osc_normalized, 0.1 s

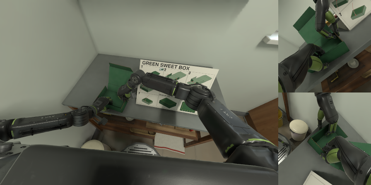R 423 126 858, -4 -11 -99, -3 99 -11, 0, tips 19 40 123, 22 52 125, 4 48 123, -11 44 120, -27 49 109. L 369 234 842, 24 -6 -97, -94 25 -24, 25, tips 15 -35 124, 21 -75 125, 4 -75 125, -13 -70 122, -28 -90 109. Base. Head 5 55. Camera 92 7 1434, 57 5 -82, 9 -100 0

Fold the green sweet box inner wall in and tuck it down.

[0.000, 0.000, 0.000, 0.000, 0.000, 0.000, 1.00, 0.000, 0.000, 0.000, 0.000, 0.000, 0.000, 0.000, 0.000, 0.000, 0.000, 0.000, 0.000, 0.000, 0.000, 0.000, -0.004, -0.001, 0.000, -0.022, -0.075, -0.001, 0.55, 0.003, -0.032, -0.015, 0.000, 0.019, -0.003, 0.000, 0.010, -0.005, 0.000, -0.006, -0.001, 0.000, 0.000, 0.000, 0.000, 0.000, 0.000, 0.000, 0.000]
